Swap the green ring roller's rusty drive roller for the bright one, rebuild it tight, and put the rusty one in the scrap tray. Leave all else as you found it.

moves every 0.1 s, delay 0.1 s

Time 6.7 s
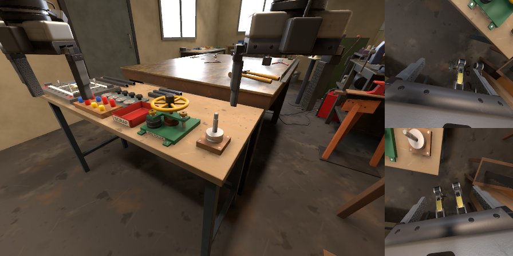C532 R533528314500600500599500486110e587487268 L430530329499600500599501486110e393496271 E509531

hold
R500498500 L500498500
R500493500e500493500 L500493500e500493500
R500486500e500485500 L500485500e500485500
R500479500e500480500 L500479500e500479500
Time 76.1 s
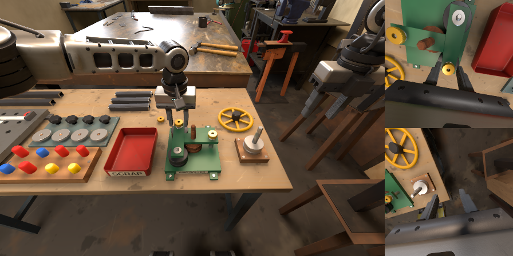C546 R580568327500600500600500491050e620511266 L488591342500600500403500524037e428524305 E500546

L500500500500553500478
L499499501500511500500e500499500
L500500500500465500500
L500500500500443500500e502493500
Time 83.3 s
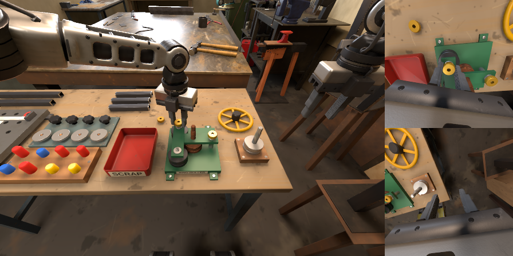C546 R580568327500600500600500491050e620511266 L488591342500600500600500492027e430516304 E500546

L500500499500441500500
L500500499500441500500e503491498
L500500499500441499500
L500500500500441499500e504490498
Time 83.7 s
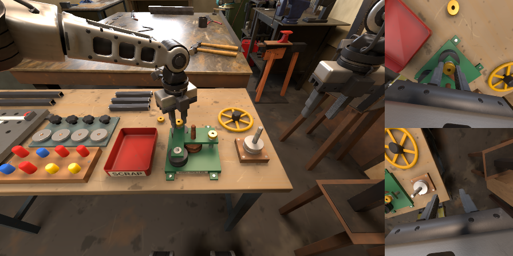C546 R580568327500600500600500491050e620511266 L488591342500600501570500572027e432512303 E500546

L500500500499441500500
L501500500499441500500e508490498
L500499500500445500500
L500498500500466500500
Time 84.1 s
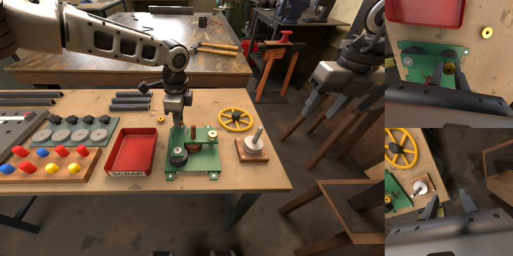C546 R580568327500600500600500491050e620511266 L488591342500600500491500600027e434508302 E500546

L500496500500488500500
L500497500500498500500
hold
hold
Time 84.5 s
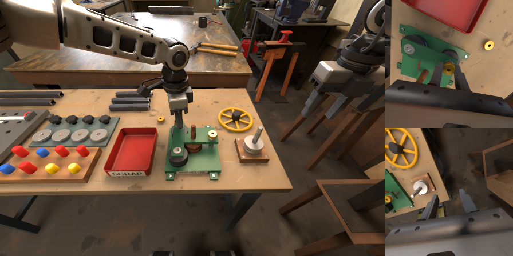C546 R580568327500600500600500491050e620511266 L488590342500600500480500598027e434507302 E500546

L500492500500501500500
L498484502500505500500
L490477507500516500500
L481475514500528500500
L469482523500536500500e482503497
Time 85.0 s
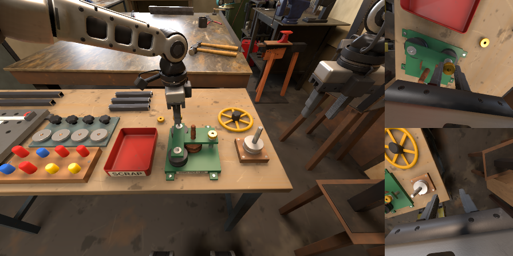C546 R580568327500600500600500491050e620511266 L485583344500600500497500600027e430506301 E500546

L459492529500541500500e481509499
L453498533500543500500e482515501
L453501534501543500500e486517502
L458506531501543500500e491519503
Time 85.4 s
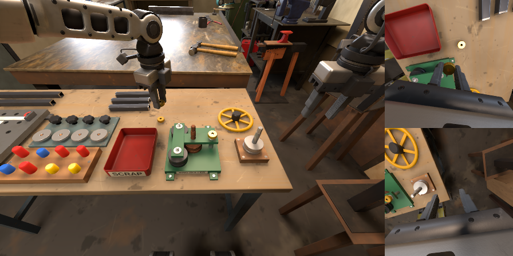C546 R580568327500600500600500491050e620511266 L468579356500600500554500584027e423511301 E500546

L465513526501543500500e496519504
L475525518500543501500
L484536511500543501500
L494546505501542500500
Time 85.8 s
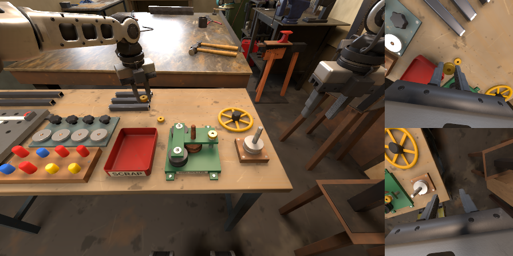C546 R580568327500600500600500491050e620511266 L454587366500600499593500536027e422521303 E500546

L499549502501538500500
L500541500500526500500e506520503
L501528500500514500500e506512502
L501516500e502509501
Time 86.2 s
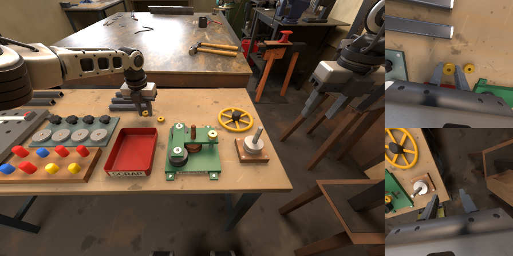C546 R580568327500600500600500491050e620511266 L453606367500600499599500490027e424531304 E500546

L500509500501501500513e499506500
L500504500
L500501500500500500500
L500500500
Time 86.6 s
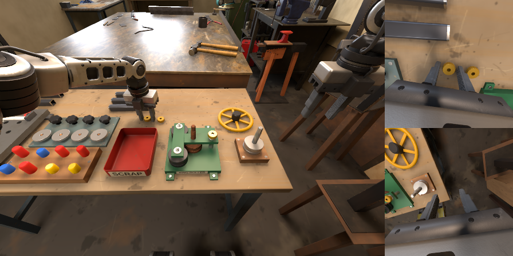C546 R580568327500600500600500491050e620511266 L453610367500600500599500487040e424533304 E500546

hold
hold
L499492500
L499482500500501500500
L500467500500506500500
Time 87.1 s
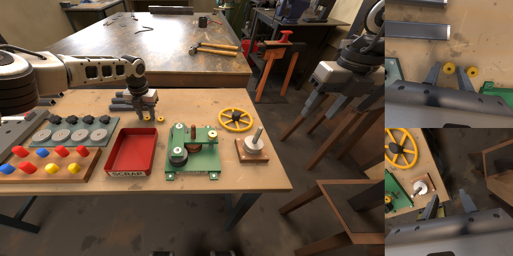C546 R580568327500600500600500491050e620511266 L453606367500600500599500487040e423531304 E500546

L501455499500514500506
L501448500500528500500e497474497
L502449499500542500500e498476496
L508455495500551500500e500479497
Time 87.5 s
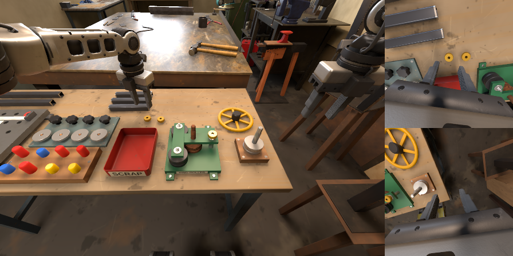C546 R580568327500600500600500491050e620511266 L454585367500600500586500449046e421521302 E500546

L515464490500556500500e501483498
L527476484500558500500e503488499
L536487479500559500500e505492500
L542495475500559500500
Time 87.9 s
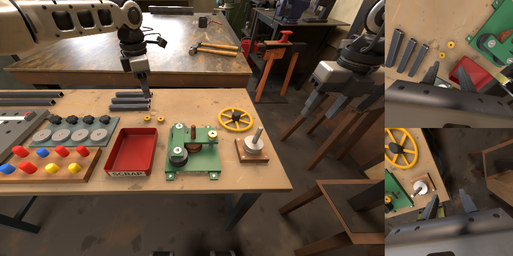C546 R580568327500600500600500491050e620511266 L464574360500600500518500402046e422515301 E500546

L545498473500558500500
L546500472500558500500e515498504
L547501472500558500500
L547500472500558500500
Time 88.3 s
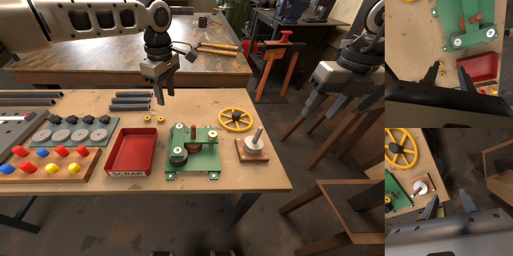C546 R580568327500600500600500491050e620511266 L484573349500600500436500423046e428514303 E500546

L546500472500558500500e524502505
L546500472500558500500e526501504
L546501473500558500500e529503504
L542508475500558500500e529508504
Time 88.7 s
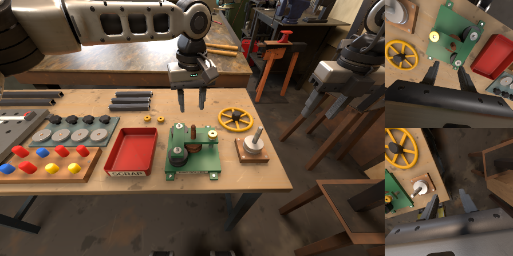C546 R580568327500600500600500491050e620511267 L504574337500600500400500499046e439516305 E500546

L535515479500557500500e525512503
L523520486500555499500e517514503
L512520493499550499500e508513502
L504516498500537500500
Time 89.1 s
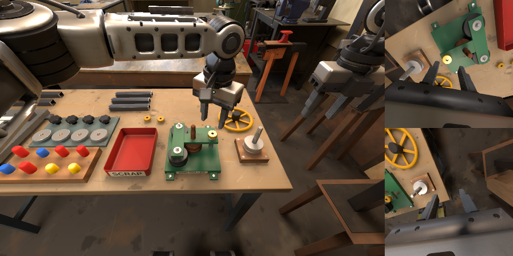C546 R580568327500600500600500491050e620511266 L515581330500600500430500572046e447521306 E500546

L501510499500524500500
L500504500500512500500
hold
hold
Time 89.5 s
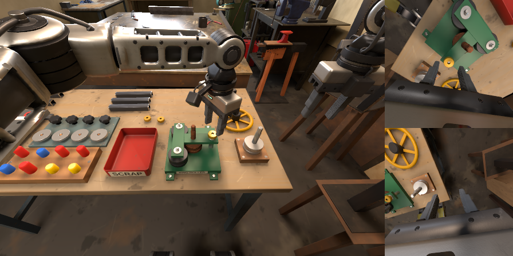C546 R580568327500600500600500491050e620511266 L516584330500600500448500586046e447523307 E500546

hold
L500507500
L499514499
L499518499500499500500
L500517500
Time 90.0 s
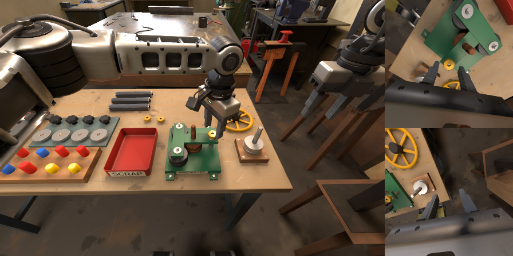C546 R580568327500600500600500491050e620511266 L515588330500600500448500585046e447526307 E500546

L500514500
L500508500
L500504500500499500500
L500501500
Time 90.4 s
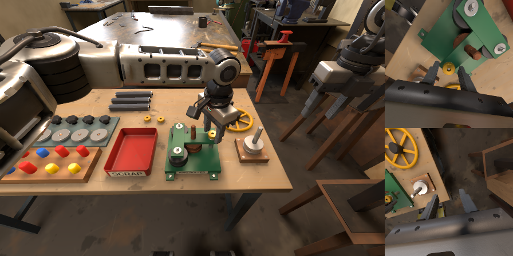C546 R580568327500600500600500491050e620511266 L515592330500600500447500585046e447528307 E500546

hold
L500500500500500500470
L500500500
hold
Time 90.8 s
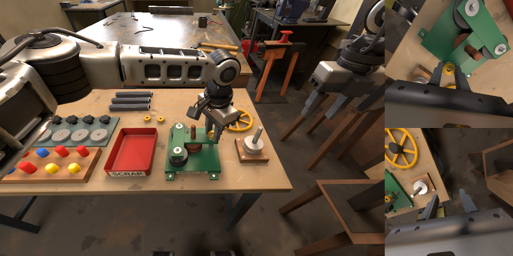C546 R580568327500600500600500491050e620511266 L515593330500600500447500585028e447528307 E500546

hold
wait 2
L500500500500476500500e501497500
L500500500500452500500
L500500500500442500500e499495499
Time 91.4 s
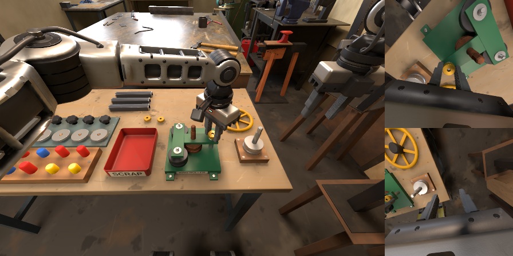C546 R580568327500600500600500491050e620511266 L515593330500600500421500562028e448528307 E500546

L500500500500441500500
L500500500500441500500
L500500500500441500500e502495500
L500500500500441500500
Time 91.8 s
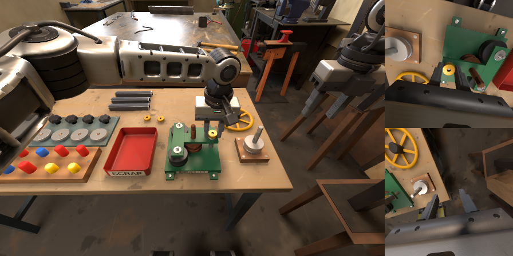C546 R580567327500600500600500491050e620511266 L516592330500600500402500479028e448525307 E500546

L500500500500441500500
L499500500500441500500e502495500
L499500500500441500500
L499500500500441501500e502494499
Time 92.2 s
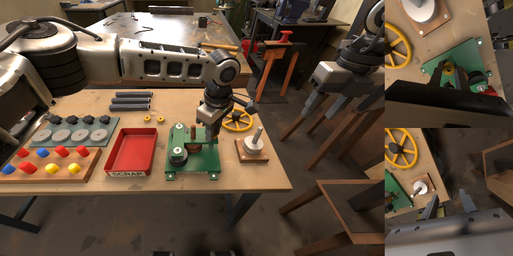C546 R580568327500600500600500491050e620511266 L516593330500600500454500411028e448524307 E500546

L499500500500441501500
L499500500500441500500e502493499
L499500500500441500500
L499500500499441500500
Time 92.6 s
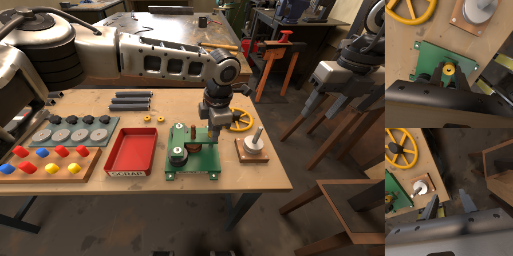C546 R580568327500600500600500491050e620511266 L516592330500600500538500408028e449521306 E500546

L499500499499441500500e503493499
L499500499500441500500
L500500499500441500500
L500500499499441500500e504491498
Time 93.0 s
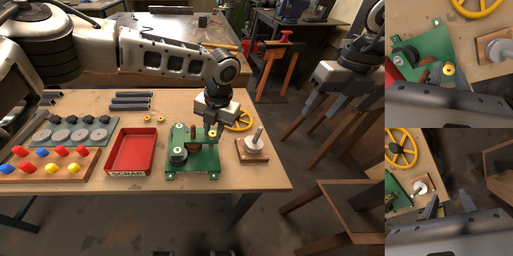C546 R580568327500600500600500491050e620511266 L515592330500600501596500470028e449518306 E500546

L500500499499441500500
L500500499499441500500
L500500499500441500500e504492498
L500500499500441500500
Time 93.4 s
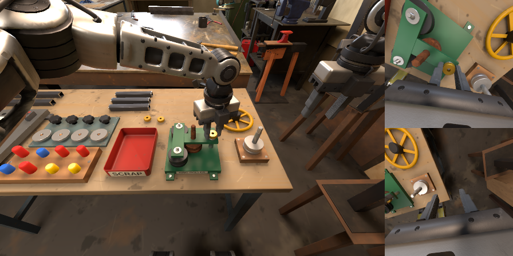C546 R580568327500600500600500491050e620511266 L515592330500600500584500555028e451515305 E500546

L500500499500441500500e506490497
L500500499499441500500
L500500499499449500510
L500500500500490500500e502497499
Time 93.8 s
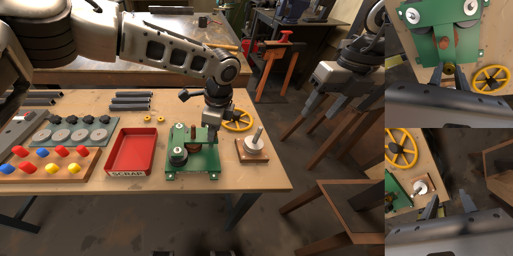C546 R580568327500600500600500491050e620511266 L515592330500600500516500599033e453511304 E500546

L500500500500533500500
L500499500500554500500
L500500500500559500500e496509503
L500500501500559500500
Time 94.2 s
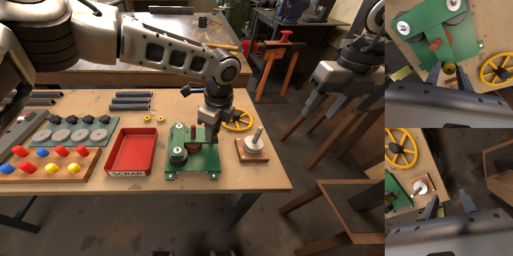C546 R580568327500600500600500491050e620511266 L515592330500600500572500569038e452514305 E500546

L500500501500559500500
L500500500500559500500e497508502
L500500500500559500500
L500500500500559500500e497505501
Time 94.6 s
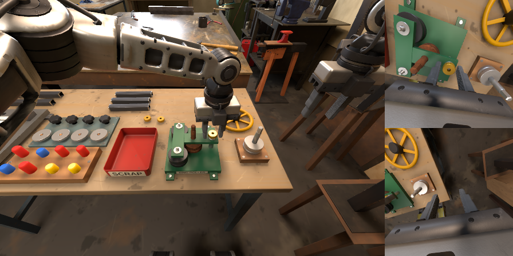C546 R580568327500600500600500491050e620511266 L515592330500600500599500488038e450518306 E500546

L500500500500559500500
L500500500500559500500
L500500500500559500500e498506501
L500500500500559500500
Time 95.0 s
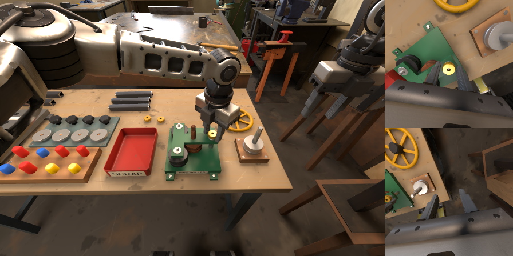C546 R580568327500600500600500491050e620511266 L515592330500600500554500416038e449521306 E500546

L500500500500559500500
L500501500500559500500e499506501
L500500500500559500500
L500500500500559500500e498503500
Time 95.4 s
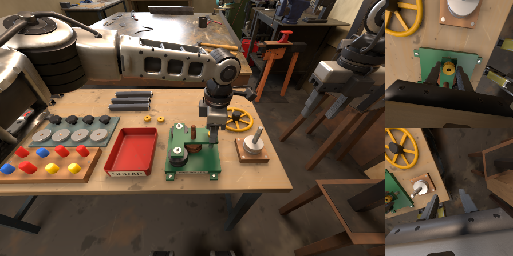C546 R580568327500600500600500491050e620511266 L515592330500600500470500405038e448523307 E500546

L500500500500558500500
L500500500500558500500e498503500
L500500500500559500500
L500500500500559500500e498503500
